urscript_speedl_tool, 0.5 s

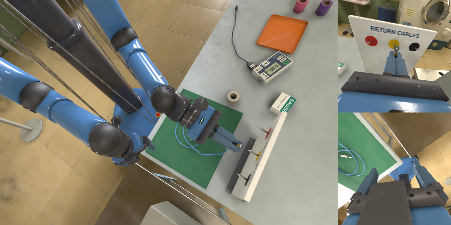R -239 609 109, 0 100 0, -87 0 -50, 94. L 68 497 101, 79 25 -56, -58 0 -82, 5. Camera 730, -20 90 38, 98 21 0

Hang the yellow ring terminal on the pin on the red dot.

speedl(in_tool([0.000, 0.000, 0.000, 0.00, 0.00, 0.00]), a=5) # right
rq_move(0) # right
speedl(in_tool([-0.008, -0.121, 0.015, 0.00, -0.04, -0.01]), a=5) # left
rq_move(254) # left
